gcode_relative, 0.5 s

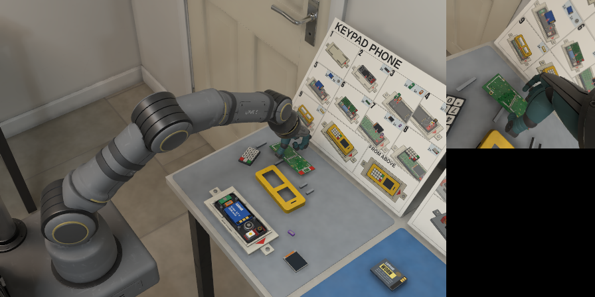R 611 -22 877, -15 0 -99, 99 -1 -15, 34, tips 13 7 93, 13 71 93, 6 36 62. Base. Camera -45 -696 1843, 39 58 -71, 81 -58 -3

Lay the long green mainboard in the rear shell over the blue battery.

G91 G1 X0.6 Y-0.7 Z1.2 A0.0 B0.3 C0.0 S34.7
